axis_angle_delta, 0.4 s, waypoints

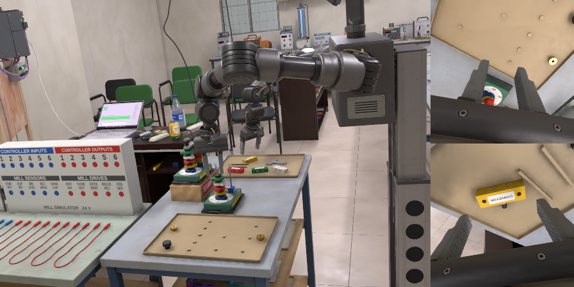R 520 -474 73, 22 -22 -95, 69 73 -1, 89. L 550 249 228, 0 0 -100, 99 16 0, 36. Base. Camera 230 1700 746, 20 -94 -27, -98 -17 -12

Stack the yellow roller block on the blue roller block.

right position: 0.1 0.0 -4.2; rotation: 0.90 -0.38 -0.23 0.8
left position: 0.0 0.0 0.0
